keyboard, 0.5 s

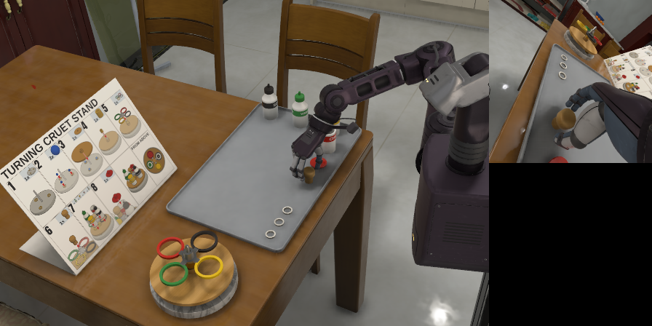R 77 1071 1213, 0 100 0, -80 -1 -59, 46, tips 12 10 104, 20 68 106, 6 69 105, -9 34 56, -18 33 50. Base. Camera 1901, -6 65 76, 100 9 0

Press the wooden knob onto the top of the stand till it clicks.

> a1 x12 thumb 0 6 0 index 0 -7 0 middle 0 -6 0
